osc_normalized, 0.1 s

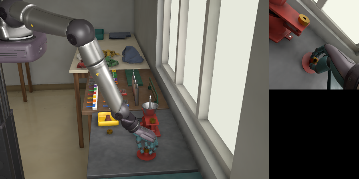R 585 -175 26, 0 0 -100, 100 -1 0, 17, tips 15 29 124, 24 60 126, 6 63 125, -10 40 63, -21 39 57. Base. Camera 423 -1215 751, 10 92 -38, 99 -10 0

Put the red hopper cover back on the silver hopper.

[-0.005, 0.004, 0.089, 0.000, 0.000, 0.000, 0.94, 0.000, 0.000, 0.000, 0.000, 0.000, 0.000, 0.000, 0.000, 0.000, 0.000, 0.000, 0.000, 0.000, 0.000, 0.000, 0.000, 0.000, 0.000]
